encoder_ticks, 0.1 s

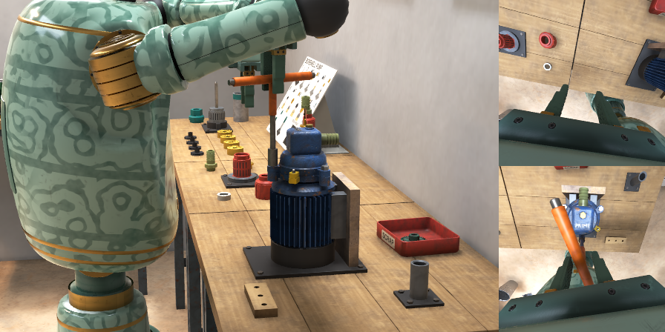R joints 115 14 -80 111 -110 120 43, 343 -6 359, 0 0 -100, 26 -96 0, 36. L joints 135 78 -116 132 140 -113 90, 344 327 279, 0 -1 -100, -1 -100 1, 49. Torso joints 323. Base. Camera 56 -1556 582, 15 96 -23, 99 -15 -1
3359,2210,1142,3307,801,3414,2539,36,3586,2933,724,3555,3637,765,3068,49,323,0,0,2048

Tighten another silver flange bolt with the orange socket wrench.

3418,2197,1171,3270,841,3455,2511,36,3586,2933,723,3555,3637,766,3068,49,323,0,0,2048
